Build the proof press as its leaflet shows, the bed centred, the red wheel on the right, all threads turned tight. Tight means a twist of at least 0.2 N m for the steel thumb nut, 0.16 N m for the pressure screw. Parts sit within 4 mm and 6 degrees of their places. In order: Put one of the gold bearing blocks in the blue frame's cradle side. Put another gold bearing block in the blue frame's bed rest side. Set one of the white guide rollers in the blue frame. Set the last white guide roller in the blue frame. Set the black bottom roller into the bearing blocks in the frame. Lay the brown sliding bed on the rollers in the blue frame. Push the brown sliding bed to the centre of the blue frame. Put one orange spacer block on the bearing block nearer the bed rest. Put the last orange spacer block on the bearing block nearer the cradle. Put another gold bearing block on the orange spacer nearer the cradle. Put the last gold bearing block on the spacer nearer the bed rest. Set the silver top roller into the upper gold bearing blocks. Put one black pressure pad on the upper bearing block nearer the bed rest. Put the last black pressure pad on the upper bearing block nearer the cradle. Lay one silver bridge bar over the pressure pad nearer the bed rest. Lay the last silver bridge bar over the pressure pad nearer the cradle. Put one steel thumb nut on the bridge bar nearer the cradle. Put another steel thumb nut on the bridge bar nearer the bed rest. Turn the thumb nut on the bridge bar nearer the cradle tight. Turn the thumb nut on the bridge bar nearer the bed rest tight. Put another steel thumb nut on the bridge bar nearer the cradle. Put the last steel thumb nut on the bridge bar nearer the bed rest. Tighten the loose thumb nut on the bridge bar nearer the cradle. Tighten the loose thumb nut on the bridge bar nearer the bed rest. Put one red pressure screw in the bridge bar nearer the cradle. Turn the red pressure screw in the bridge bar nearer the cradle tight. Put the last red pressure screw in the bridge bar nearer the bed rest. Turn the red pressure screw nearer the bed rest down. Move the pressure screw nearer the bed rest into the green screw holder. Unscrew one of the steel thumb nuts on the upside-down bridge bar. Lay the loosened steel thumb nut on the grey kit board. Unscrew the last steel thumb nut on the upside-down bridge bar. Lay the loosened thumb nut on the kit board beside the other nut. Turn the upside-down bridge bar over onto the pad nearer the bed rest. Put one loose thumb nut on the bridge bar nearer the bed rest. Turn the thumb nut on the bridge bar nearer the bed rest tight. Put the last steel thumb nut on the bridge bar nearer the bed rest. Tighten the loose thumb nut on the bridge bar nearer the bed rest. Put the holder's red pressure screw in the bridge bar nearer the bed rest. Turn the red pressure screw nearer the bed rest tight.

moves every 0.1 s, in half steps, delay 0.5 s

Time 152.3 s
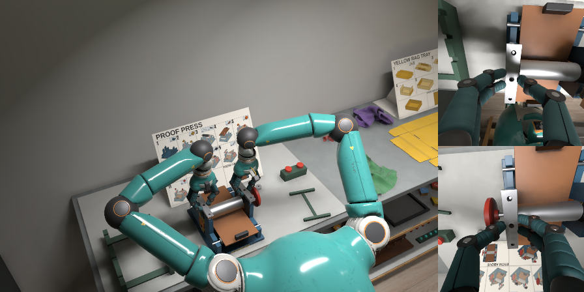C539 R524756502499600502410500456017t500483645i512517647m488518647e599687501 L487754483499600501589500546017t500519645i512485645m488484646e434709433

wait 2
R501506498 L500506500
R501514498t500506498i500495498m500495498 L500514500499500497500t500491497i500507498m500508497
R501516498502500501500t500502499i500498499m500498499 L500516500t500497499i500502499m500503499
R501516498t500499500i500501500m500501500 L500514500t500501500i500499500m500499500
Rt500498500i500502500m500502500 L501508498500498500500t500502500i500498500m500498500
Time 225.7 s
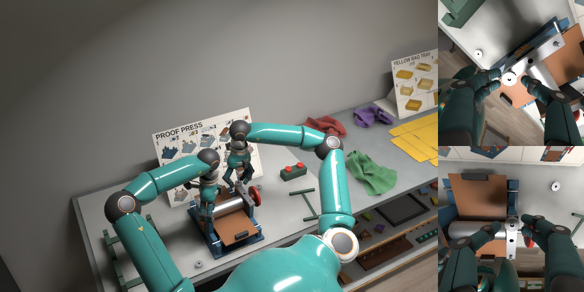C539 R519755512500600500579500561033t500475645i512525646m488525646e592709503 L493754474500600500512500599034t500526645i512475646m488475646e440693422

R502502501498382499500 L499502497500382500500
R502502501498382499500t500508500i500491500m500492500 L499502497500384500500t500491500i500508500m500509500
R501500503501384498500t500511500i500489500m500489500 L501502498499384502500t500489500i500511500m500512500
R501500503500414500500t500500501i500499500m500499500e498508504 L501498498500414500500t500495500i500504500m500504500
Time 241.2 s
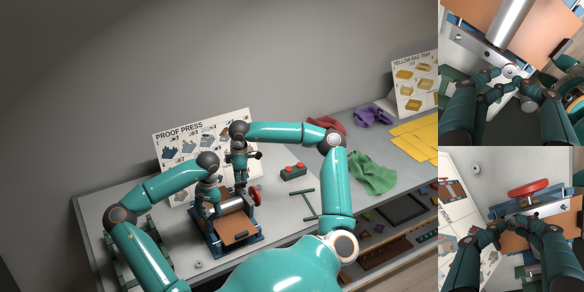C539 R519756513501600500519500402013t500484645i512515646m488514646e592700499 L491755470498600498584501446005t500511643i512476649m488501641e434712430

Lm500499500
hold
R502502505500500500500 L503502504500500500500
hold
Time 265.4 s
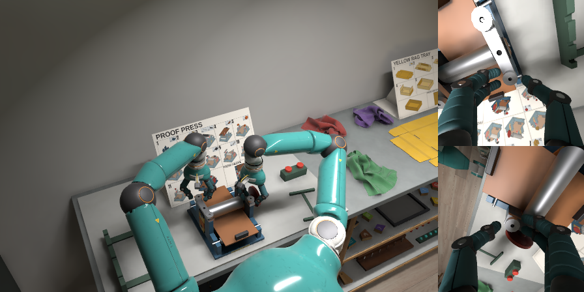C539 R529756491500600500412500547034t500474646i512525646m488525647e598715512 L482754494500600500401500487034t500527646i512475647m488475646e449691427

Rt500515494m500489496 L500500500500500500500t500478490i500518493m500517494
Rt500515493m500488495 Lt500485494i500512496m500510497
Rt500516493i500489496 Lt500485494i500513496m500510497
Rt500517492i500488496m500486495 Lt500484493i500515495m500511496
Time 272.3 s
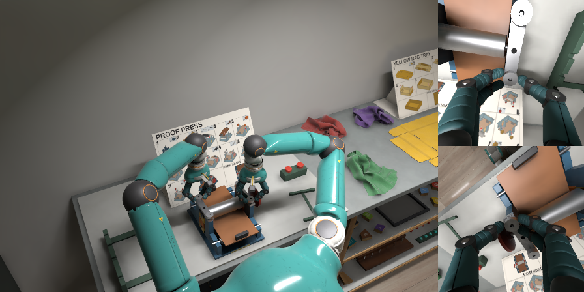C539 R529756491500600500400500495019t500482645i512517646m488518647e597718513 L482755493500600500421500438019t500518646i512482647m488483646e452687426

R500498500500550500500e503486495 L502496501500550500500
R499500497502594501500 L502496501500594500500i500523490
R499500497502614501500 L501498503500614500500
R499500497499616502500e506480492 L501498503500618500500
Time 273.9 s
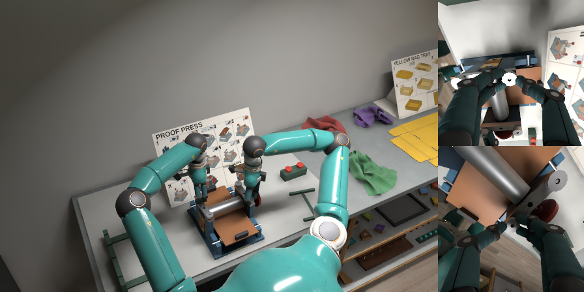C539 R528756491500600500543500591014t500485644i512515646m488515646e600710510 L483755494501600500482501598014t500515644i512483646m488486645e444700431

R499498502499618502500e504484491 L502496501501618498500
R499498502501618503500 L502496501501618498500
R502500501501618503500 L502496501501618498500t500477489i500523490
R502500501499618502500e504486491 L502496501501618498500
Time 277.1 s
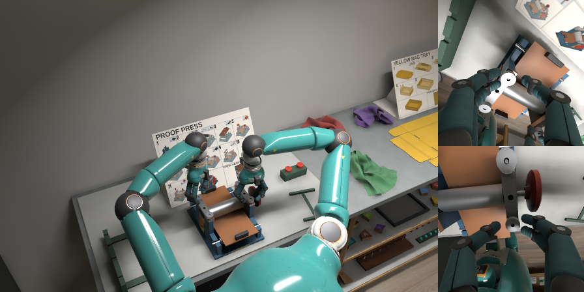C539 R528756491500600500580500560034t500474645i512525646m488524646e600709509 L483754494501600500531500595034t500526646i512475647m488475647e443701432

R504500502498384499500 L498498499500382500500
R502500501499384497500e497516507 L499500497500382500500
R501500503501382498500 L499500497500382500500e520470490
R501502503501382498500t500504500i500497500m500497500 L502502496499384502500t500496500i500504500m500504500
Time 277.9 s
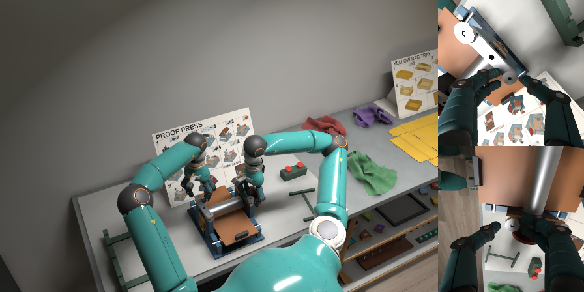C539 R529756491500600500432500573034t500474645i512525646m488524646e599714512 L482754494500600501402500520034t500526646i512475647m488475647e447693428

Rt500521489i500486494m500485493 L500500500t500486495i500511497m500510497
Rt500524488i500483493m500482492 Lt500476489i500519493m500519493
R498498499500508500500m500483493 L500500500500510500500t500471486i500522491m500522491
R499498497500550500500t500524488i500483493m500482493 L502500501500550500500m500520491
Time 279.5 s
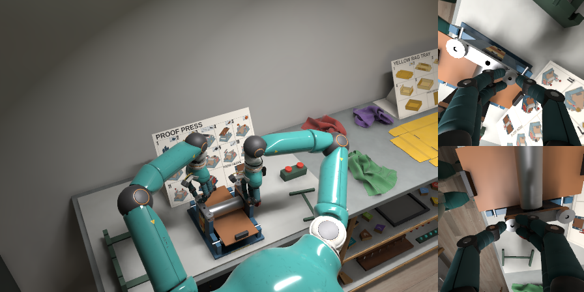C539 R529756491500600500477500597014t500484644i512515645m488515645e599712511 L483755494500600500425500566014t500516644i512483646m488486645e446696430

R496498503499618502500 L500498500503618499500t500479490
R498498504499618502500e500484491 L499498502503618499500m500517493
R499498502500618500500 L501498503500618500500t500480490m500516493
R499498502499618502500 L501498503500618500500
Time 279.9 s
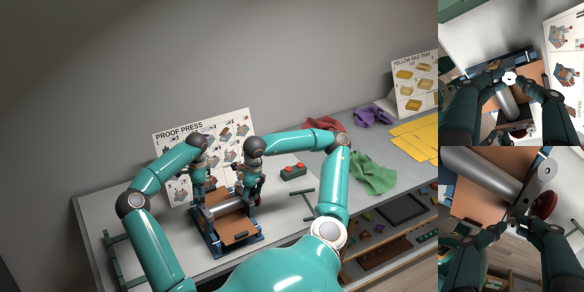C539 R528756491500600500561500579014t500485644i512516645m488516645e600709509 L483755494500600500504500600015t500516644i512482646m488485646e443702432

R501498503499618502500e504484491 L501498503501618498500e496514503
R501498503499618502500 L501498503504618497500
R502498501501618503500 L501498503502618496500
R502498501501616503500e504486491 L503498504501618498500
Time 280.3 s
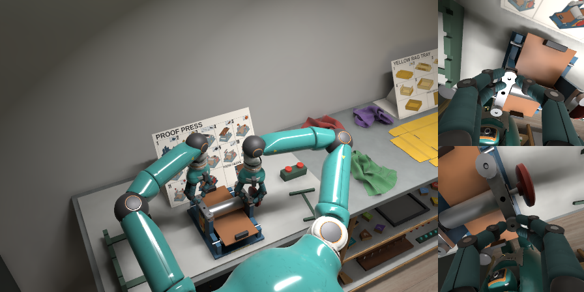C539 R528756491500600500600500502014t500485644i512516645m488516646e601706508 L483755493500600499580500559014t500515644i512482646m488485646e441706433

R502498501499616502500 L503498504501618498500
R503498499499618502500 L503498504501618498500
R503498499500618500500t500518491i500485494m500486494e502484490 L505498504501618498500t500483493i500516494m500512495e500510504
R502498496500618500500t500506498i500495499m500495499 L505498503501618498500t500494498i500505499m500504499
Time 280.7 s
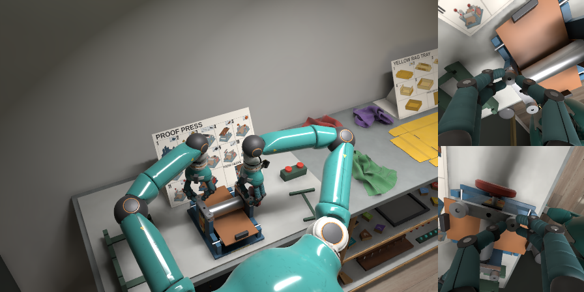C539 R528756492500600500564500423014t500485644i512516645m488515646e602703506 L483755493500600499597500474015t500515644i512482646m488485646e440710434

R502498496502610501500t500499500i500501500m500501500 L505498503501610498500t500500499i500499500m500499500
R501498498499568502500t500499500i500503500m500502500 L506498501500570500500t500501500i500497500m500497500
R501500498500516500500t500498500i500504500m500503500 L506498501500518500500t500502500i500496500m500496500
R502500501500458500500t500497499i500505500m500504500e500500500 L504498500500458500500t500503500i500495500m500495500
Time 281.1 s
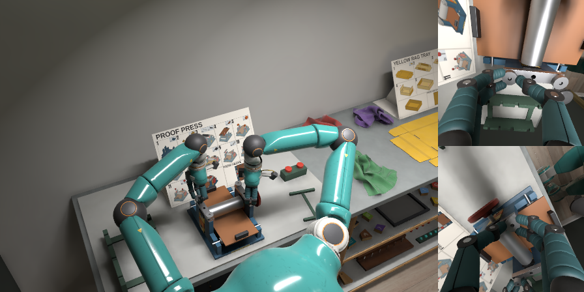C539 R529756492500600500480500402014t500484644i512516645m488515645e603701505 L482755493499600499541500409015t500516644i512483646m488486646e439714436

R499498502501412498500t500494500i500506500m500508500 L503498499500412500500t500506499i500495500m500493500
R499498502501392498500t500494501i500505501 L503498499500392500500t500506499
R497500501500390500500 L502500501500388500500t500504500
R497500501500390500500i500502501m500502501e497510505 L501500503500388500500m500498501e504480495
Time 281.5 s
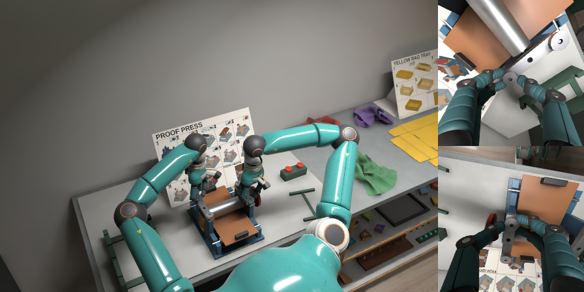C539 R529756492500600500419500441018t500481645i512517646m488517646e603698503 L482755493499600500469500405019t500519645i512482646m488484646e439716436

R498500499501390498500 L501500503500390500500t500500501
R498500499501390498500 L502500501500390500500i500499500
R498500499501390498500e495510506 L502500501500388500500
R498500499501390498500 L499500502500388500500
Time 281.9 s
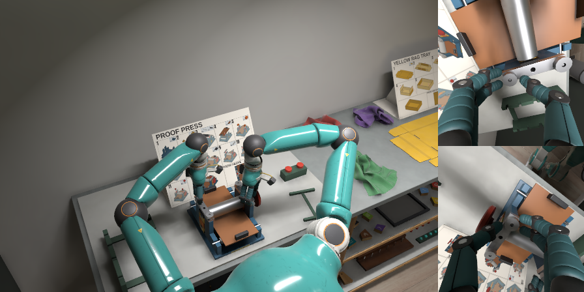C539 R529756492500600500461500408030t500476645i512523646m488523646e603700504 L483754493500600500522500402030t500525645i512476646m488478646e440714436

R499500497501390498500 L499500502500390500500
R499500497499390497500e497512505 L499500502499390502500e506478496
R501500498498390499500 L499500502499390502500
R501500498500390500500 L499498502500390500500
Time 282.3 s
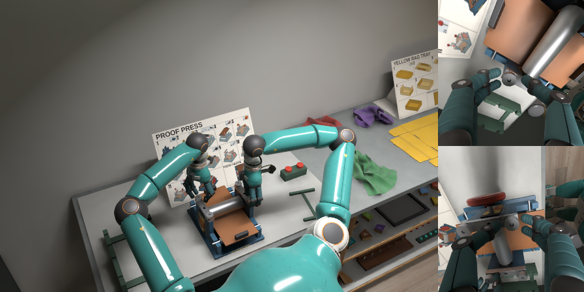C539 R528756492500600500542500409033t500474646i512524647m488525647e602703506 L483754493500600500587500452033t500526645i512476646m488475647e440711435

R501500498501390498500e497510505 L497500501500388500500
R499500497501390498500 L497500501500388500500
R501500498500390500500 L497500501500390500500e507476490
R503500499500390500500 L499500502500390500500
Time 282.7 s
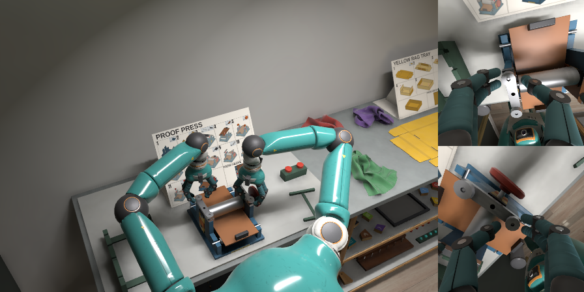C539 R528756492500600500596500471033t500474646i512524647m488525647e601705507 L483754494500600500594500533034t500526646i512475646m488475647e441707434

R503500499501390498500e497510505 L500500500499390502500
R502502501501390498500 L498500499499390502500
R500500500501390498500 L496500498500388500500
R502500501501390498500e497512505 L496502498500388500500
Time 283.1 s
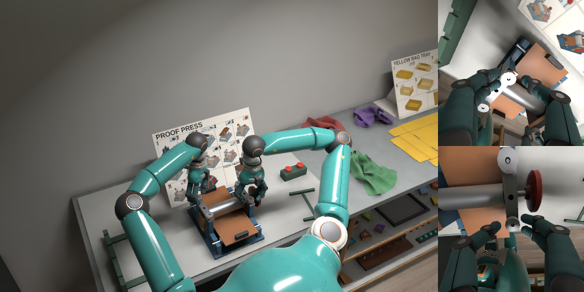C539 R528756491500600500585500552033t500474646i512524647m488525647e600708509 L483754494500600500537500593034t500526646i512475646m488475647e442704432

R502502501499390497500t500504500i500496500m500495500 L498502499500390500500t500496500i500504500m500505500
R502502501499390497500t500512500i500488500m500487500 L501500498500390500500t500488500i500511500m500513500e516474490
R502502501500398500500t500510500i500491500m500491500 L499500497500396500500t500488500i500511500m500512500
R502500501500436500500t500508498i500493498m500493498 L499500497500436500500t500495500i500507500m500506500
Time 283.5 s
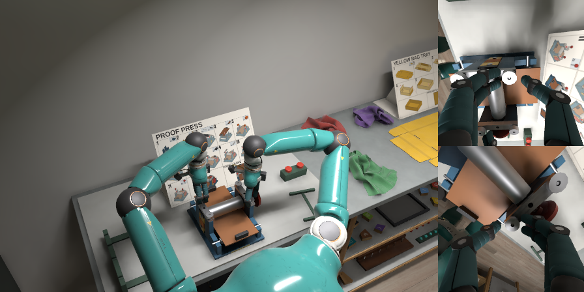C539 R529756491500600500518500598033t500474646i512524647m488525647e600711510 L483754494500600500456500590034t500526646i512475646m488475647e445698431

Rt500516492i500488495m500487494 L500500500500478500500t500498499i500501500m500502499
Rt500525486i500480491m500479490 Lt500488495i500507497m500510496
Rt500526486i500480491m500479490 Lt500478490i500514494m500517493
R500498500500508500500m500478490 L500500500500510500500t500475487i500518492m500519491
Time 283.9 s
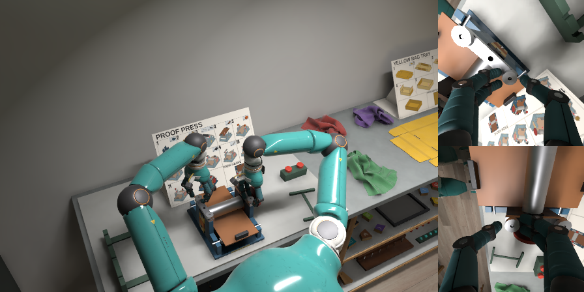C539 R529756491500600500439500579026t500478646i512521647m488521647e598714512 L482755494500600500404500526026t500522646i512478646m488480647e447693429

R500498500500548500500m500479491e504488495 L501500498500548500500i500518492m500518492
R498498499499590502500 L503500499500590500500t500476488i500519492
R498498499501608503500 L503500499500612500500t500475488i500521492m500517493
R498498499500612500500e504478491 L502498501500616500500t500474487i500521491m500518492
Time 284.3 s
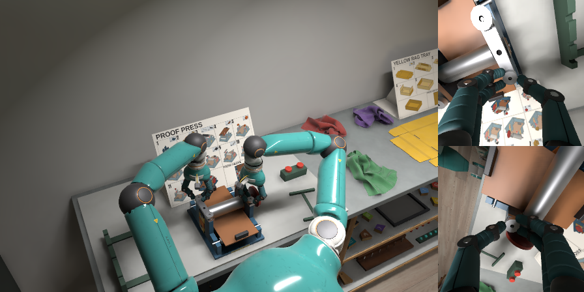C539 R529756491500600500419500559015t500484645i512515646m488517646e598716512 L482755494500600500400500498017t500518646i512483647m488484647e448692428

R498498499500614500500 L500498500500616500500i500522491
R498498499499614502500 L501500498500616500500t500475488m500516493e492518507
R498498499499612502500 L500500500500614500500t500476488
R498498499499612502500 L500498500502614501500
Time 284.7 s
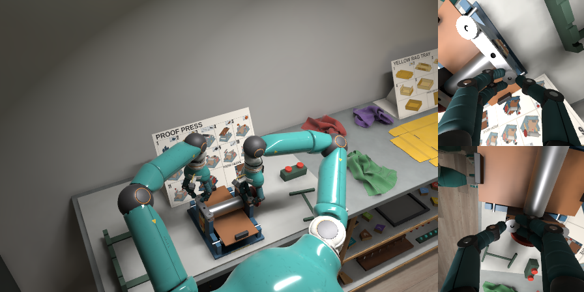C539 R529756491500600499445500583014t500484644i512514646m488516646e599714512 L482755494500600501405500532014t500516645i512483646m488488646e446694429

R497498501500612500500e502482492 L498498499502614501500
R497498501500614500500 L497500501500614500500t500478489i500522491m500515494
R497498501501614503500 L499500502501616498500m500514494
R497498501501612503500 L498498504501616498500
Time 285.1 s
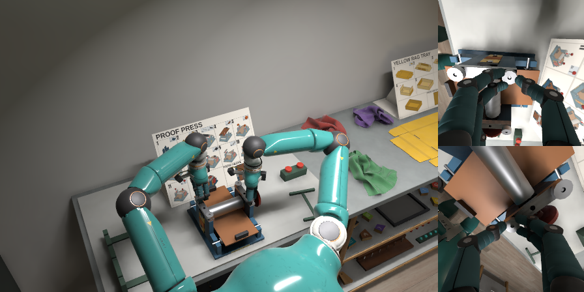C539 R528756491500600500527500596014t500484644i512515646m488516646e600710510 L483755494501600500464500593013t500515645i512482646m488488646e444699431

R499498502499612502500e504484491 L498498504503614499500t500479490i500522491e496514505
R499498502499612502500 L498500504503614499500
R500498500499612502500 L500498504503614499500
R499498502499606502500 L499498506501606498500
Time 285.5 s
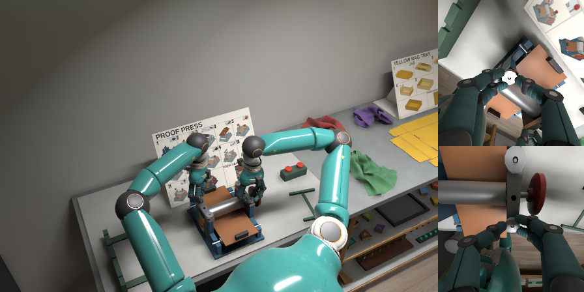C539 R528756491500600500591500542014t500484644i512515646m488516646e600707509 L484755494500600499547501588013t500515645i512482647m488488646e442704433

R498498499499566502500e501488494 L501498507501568498500
hold
R498498499
R498498499500500500500
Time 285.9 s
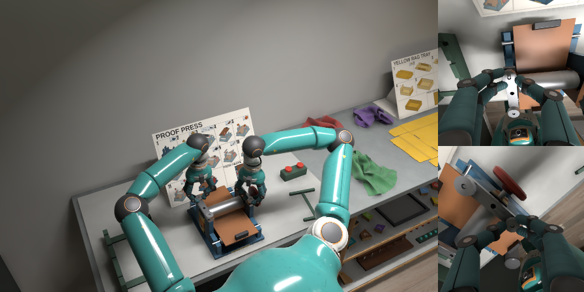C539 R528756492500600500591500459014t500484644i512515646m488516646e601705507 L483755493500600499598501521013t500515645i512482647m488488646e441708434

hold
hold
R498498499501540503500 L503498508502548496500t500480490i500521491m500513494
R500498500501580503500 L504498506502594496500
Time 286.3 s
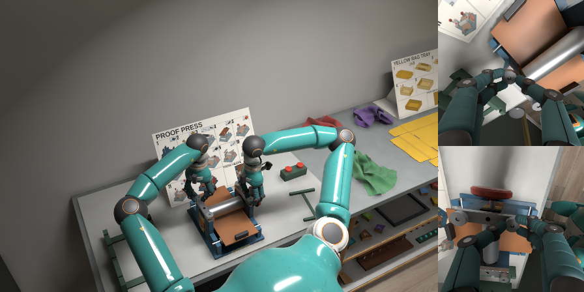C539 R528756492500600500560500420014t500484644i512515646m488516646e602703506 L483755493499600499595501470013t500515645i512482647m488488646e440710435

R500498500499594502500 L504498506503610499500e500510504
R500498500499590502500e502486492 L506498507503604499500
R500496500499556502500 L506498505501566498500t500478489
hold
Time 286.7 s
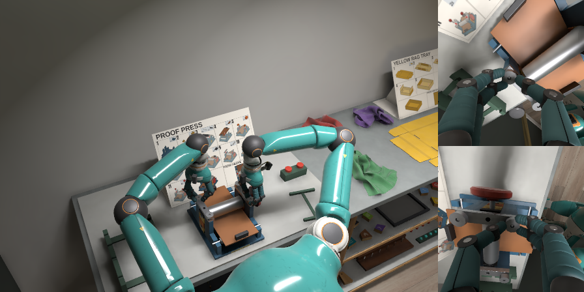C539 R528757492501600500559500420014t500484644i512515646m488516646e602703506 L483755493499600499595501470013t500515645i512482647m488488646e440710435

R498498499502502501500 L509498504501506498500t500477489i500522491m500513495
R498498499502500501500
hold
R498496499500504500500 L511498505501506498500
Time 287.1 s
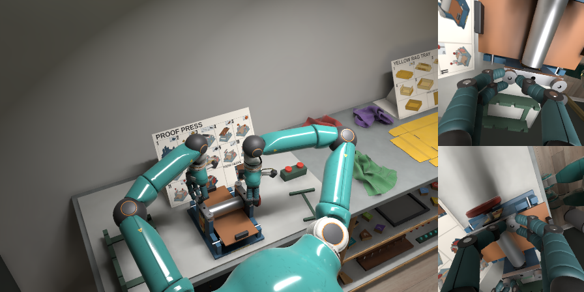C539 R529756492501600500499500400014t500484644i512515646m488516646e602701505 L482755493499600499551500414013t500516645i512482646m488488646e439713435

R498496499500528500500 L509498504501528498500
R500498500501554503500 L509498504501552498500t500478489m500511495
R500498500501566503500 L509498504501562498500
R500496500499564502500 L510498502501560498500
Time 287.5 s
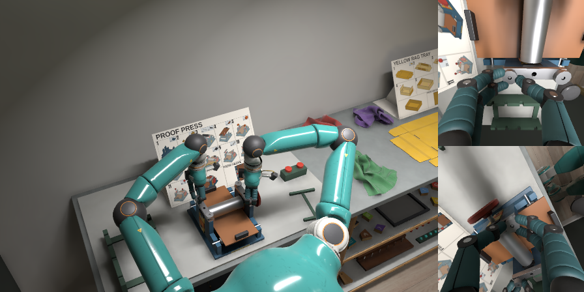C539 R529757492500600500490500400014t500484644i512514646m488515646e603701505 L482755493499600499542500409013t500515645i512482646m488489646e439713435

R498496499500540500500 L510498502501540498500t500479490i500522491m500509497
R498498499502516501500 L513498502
Re500492496 L513498502501506498500m500507498
hold
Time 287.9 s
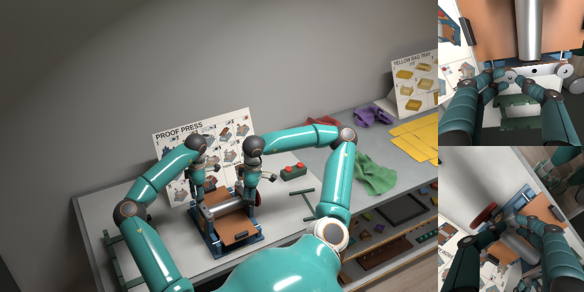C539 R529757492501600500470500405014t500484644i512514645m488515646e603700504 L482755493499600499524500403012t500515645i512482646m488490646e439714436

Lt500480490i500522491m500506497
Rt500519491i500487495m500485494 Lt500480491i500521491m500505497
Rt500507497i500495498m500495498 Lt500481491
Rt500499500i500501500m500501500
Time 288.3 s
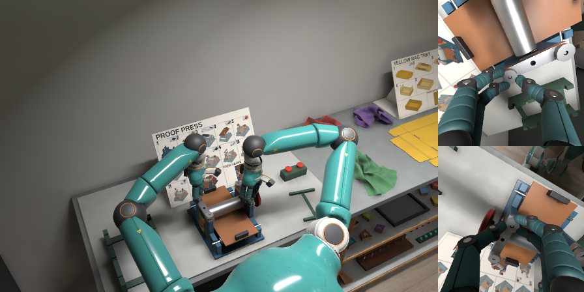C539 R529757492501600500442501418013t500484644i512513645m488515646e603700504 L481755493499600500497500400012t500516645i512482646m488491646e439715436

R497498501499502502500t500498500i500502500m500502500
R499498502499494502500t500498500i500504500m500503500 Lt500479490i500522490m500507497
R499498502500450500500t500497500i500504500m500504500
R499498502501406498500t500493500i500509500m500506500
R499498502501386498500i500508500m500505500e495510506
R500500500500382500500i500506501m500504501
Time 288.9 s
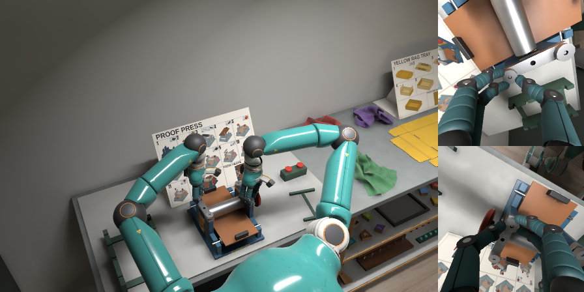C539 R529756492501600500442501419016t500483645i512514645m488517646e603699503 L481755493499600500496500400012t500516645i512482646m488490646e439716436

R500500500500384500500i500502501
R500502500501384498500t500503501i500497501m500497501e497510507
R501502498501382498500t500511501i500488500m500488500
R501500498500390500500i500488500 Lt500478489i500523490
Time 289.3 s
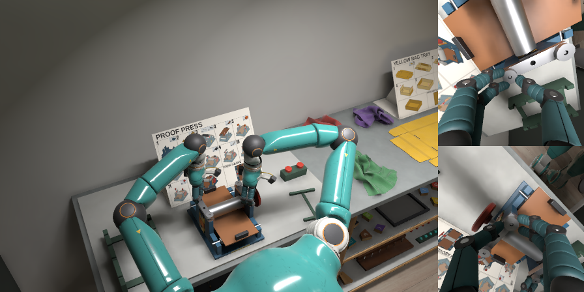C539 R528756492500600500474500403025t500478645i512520646m488521646e602700504 L481755493499600500496500400012t500516645i512482646m488491645e439716436

R503500499500432500500t500505500i500498500m500494500
R502500501500482500500t500501499i500497499m500498499
R501502503500526500500t500509496i500491496m500493497
R503500504500554500500t500517492i500484494m500487494e503490495
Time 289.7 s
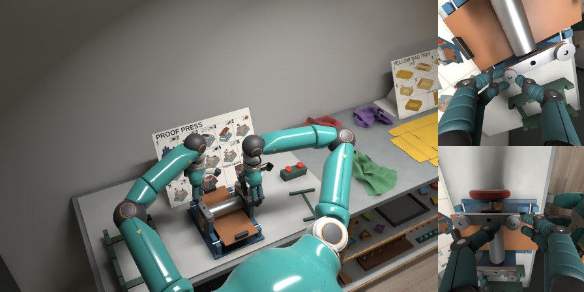C539 R528756492500600500559500419033t500474645i512525647m488524647e601703506 L481755493499600500496500400012t500516645i512482646m488491645e439716436

R503500504499566502500t500524488i500478491m500480491
R501498503499564502500t500525487i500478491m500478490
R502498501500540500500t500525487m500477490
hold
